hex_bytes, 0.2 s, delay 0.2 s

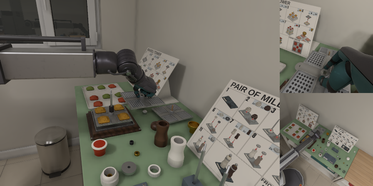R 22 306 687, -19 89 42, 93 3 36, 2, tips 15 31 121, 16 65 123, 7 33 70, -8 28 64, -17 31 56. Base. Camera 452, 2 40 92, 100 -4 0

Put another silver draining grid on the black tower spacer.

8DF67C77C800800800FFF800800800800800800800800800800800800800800800804802800
